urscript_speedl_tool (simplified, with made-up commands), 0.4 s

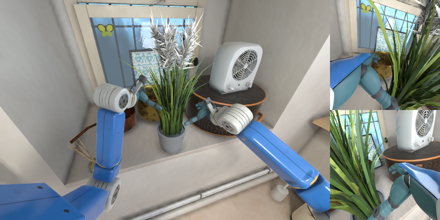R 117 349 488, -70 60 38, 48 1 88, 96, tips 15 -31 111, 21 125 111, 4 125 112. L -51 277 494, 70 60 39, 49 1 -87, 96, tips 15 36 106, 21 -129 107, 4 -130 109. Base. Camera 1496, 0 55 83, 100 0 0

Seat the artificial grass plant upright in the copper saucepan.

right: speedl(in_tool([0.000, 0.006, 0.011, -0.01, -0.03, -0.01]), a=5)
right: rq_move(0)
right: set_thumb([0.000, 0.000, 0.000])
right: set_index([0.000, 0.000, 0.000])
right: set_middle([0.000, 0.000, 0.000])
left: speedl(in_tool([-0.004, 0.011, 0.017, -0.04, -0.03, 0.02]), a=5)
left: rq_move(0)
left: set_thumb([0.000, 0.000, 0.000])
left: set_index([0.000, 0.000, 0.000])
left: set_middle([0.000, 0.000, 0.000])
set_base([0.000, 0.000, 0.000])
